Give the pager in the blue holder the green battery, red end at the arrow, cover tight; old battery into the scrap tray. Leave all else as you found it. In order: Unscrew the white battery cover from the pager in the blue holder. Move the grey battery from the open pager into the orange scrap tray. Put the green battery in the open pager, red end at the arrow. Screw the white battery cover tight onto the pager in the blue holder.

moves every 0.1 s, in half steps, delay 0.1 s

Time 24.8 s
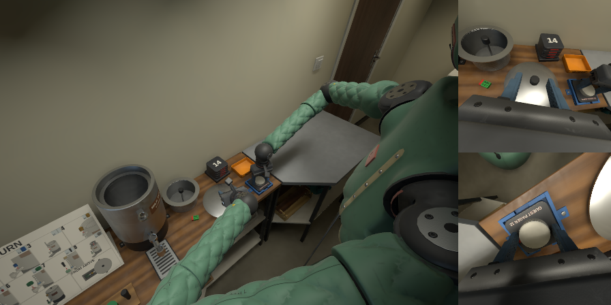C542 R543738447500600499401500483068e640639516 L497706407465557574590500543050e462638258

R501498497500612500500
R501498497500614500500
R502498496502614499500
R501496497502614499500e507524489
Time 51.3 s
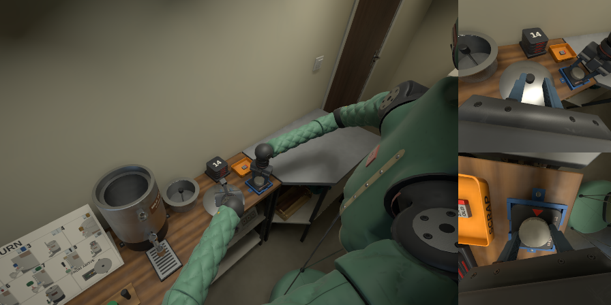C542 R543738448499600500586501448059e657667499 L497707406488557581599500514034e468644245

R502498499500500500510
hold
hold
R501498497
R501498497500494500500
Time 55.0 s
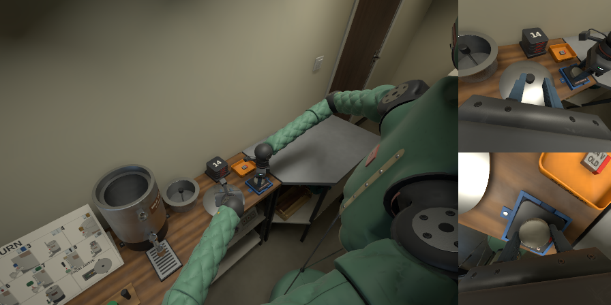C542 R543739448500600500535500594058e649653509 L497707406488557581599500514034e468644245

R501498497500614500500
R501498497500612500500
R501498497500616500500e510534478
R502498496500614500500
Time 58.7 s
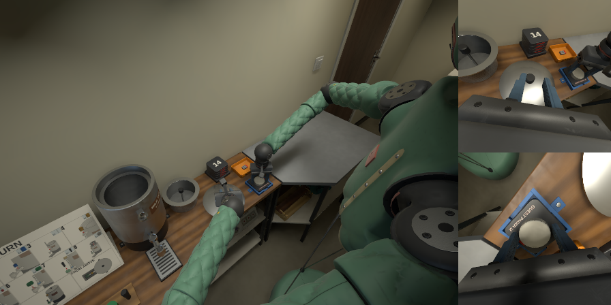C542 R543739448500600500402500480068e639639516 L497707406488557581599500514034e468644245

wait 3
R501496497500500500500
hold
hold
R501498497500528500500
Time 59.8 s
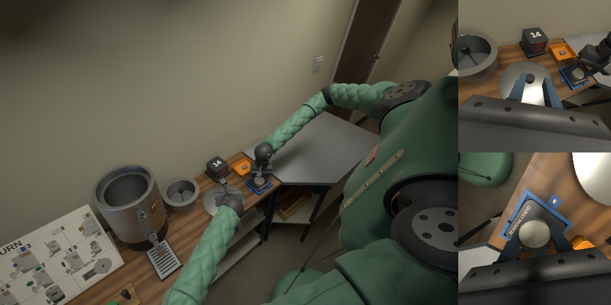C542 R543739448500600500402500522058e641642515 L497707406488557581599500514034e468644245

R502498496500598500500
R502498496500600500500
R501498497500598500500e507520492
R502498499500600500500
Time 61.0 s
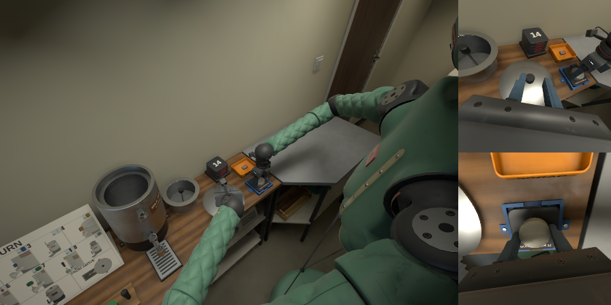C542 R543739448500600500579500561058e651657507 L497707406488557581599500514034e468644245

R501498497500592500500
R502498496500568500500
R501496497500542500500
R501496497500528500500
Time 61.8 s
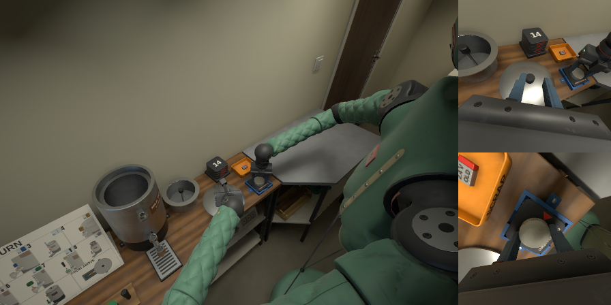C542 R543739448500600500600500491058e655662503 L497707406488557581599500514034e468644245

R501496497500510500500
R502496496500510500500
R502496496500510500500
R501496497500510500500
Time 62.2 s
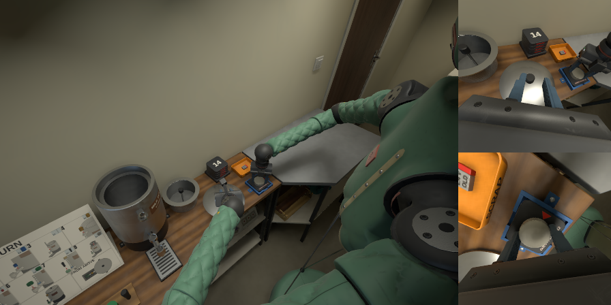C542 R543739448500600500599500484058e655663503 L497707406488557581599500514034e468644245

R501496497500510500500
R501496497500512500500
R502496499500498500500
hold
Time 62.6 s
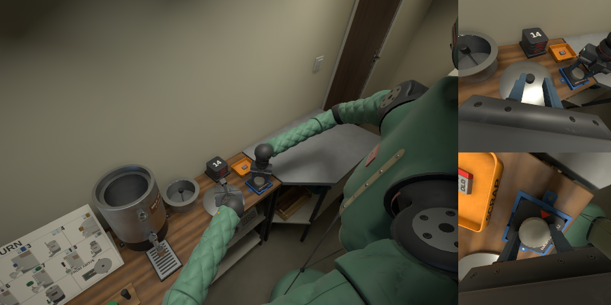C542 R543739448500600500598500480058e655663502 L497707406488557581599500514034e468644245

hold
hold
hold
R501498497500500500518
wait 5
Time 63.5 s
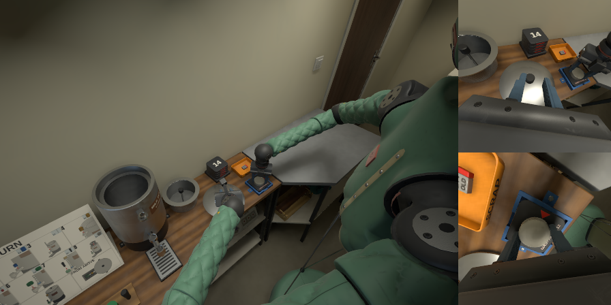C542 R543739448500600500598500482058e655663502 L497707406488557581599500514034e468644245

hold
hold
R502484499503498501500
R503464501504496502500
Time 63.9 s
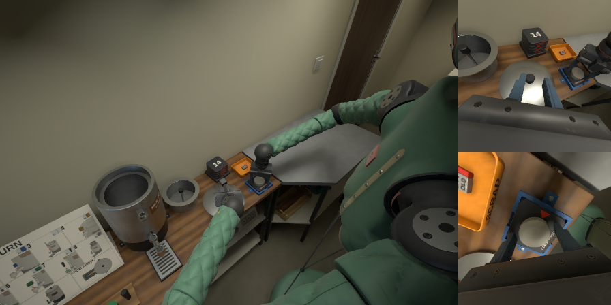C542 R543738448500600500598500483076e655663503 L497707406488557581599500514034e468644245

R505442509507490505500
R510424522513482511500
R517418537519472517500
R524418553525464520500
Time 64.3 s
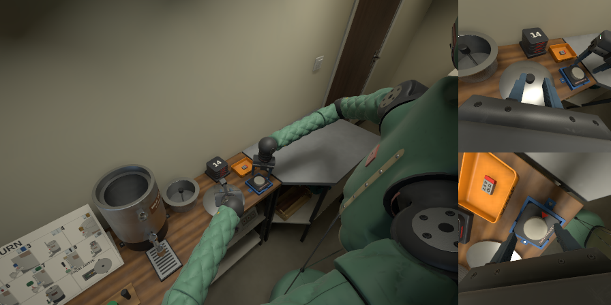C542 R545724453491599509599509496076e660653508 L497707406489557581599500514034e468644245

R528424560531460521500
R526434557532460519500
R521448548528468516500
R516462535520478511500
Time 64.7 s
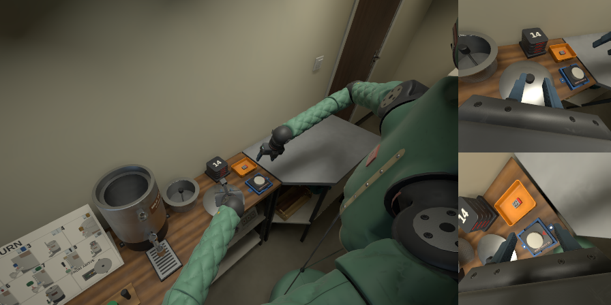C542 R550709465472593525594521528076e672633514 L497706406488557581599500514034e468644245

R509474520515486505500
hold
R500496500
hold
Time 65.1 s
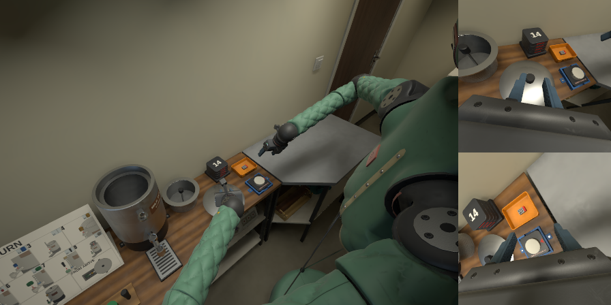C542 R551707468468590529591521535076e675629515 L497707406488557581599500514034e468644245

hold
hold
hold
hold
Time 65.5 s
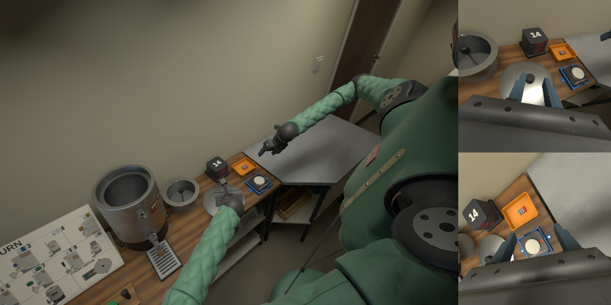C542 R551707468468590529591521535076e675629515 L497707406488557581599500514034e468644245

hold
hold
hold
hold
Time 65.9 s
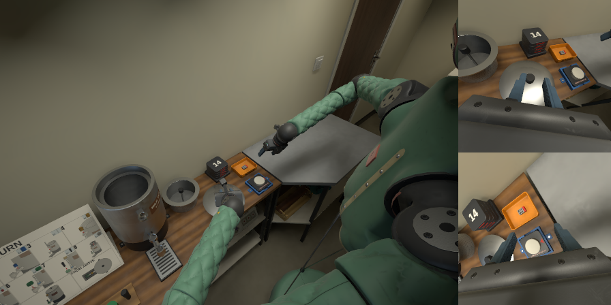C542 R551707468468590529591521535076e675629515 L497707406488557581599500514034e468644245

done
